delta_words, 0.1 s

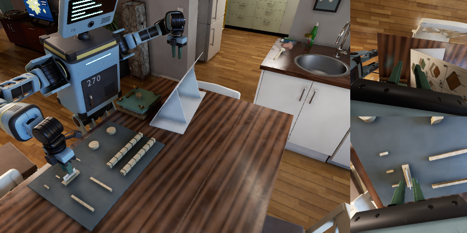R -425 712 557, 0 100 1, 86 1 -50, 19. L 8 568 1289, 0 100 0, 81 0 -59, 31. Base. Camera 780, 0 63 78, 100 0 0

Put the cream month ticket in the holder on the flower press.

R left 1 down 14 away 2 tipaway 0 L right 0 tipaway 0 B500500500
